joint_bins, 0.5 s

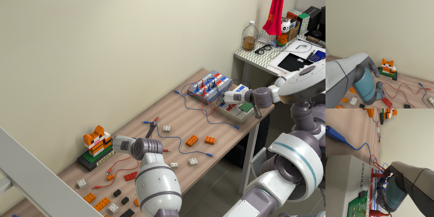R joints 67 73 -67 134 -7 -58 27, 650 -324 57, 62 -52 -59, 70 70 13, 0, tips 23 45 133, 30 70 137, 9 56 79. L joints 144 93 -109 128 67 -53 85, 637 400 276, 29 -50 -82, -87 -50 0, 6, tips 24 -39 134, 26 -77 136, 8 -54 93. Torso joints 422. Camera -244 1157 1560, 50 -54 -68, -74 -67 -1

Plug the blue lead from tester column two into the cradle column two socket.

128 128 128 128 128 128 128 0 128 128 128 128 128 128 128 128 128 128 128 128 128 128 128 128 14 128 128 128 128 128 128 128 128 128 128
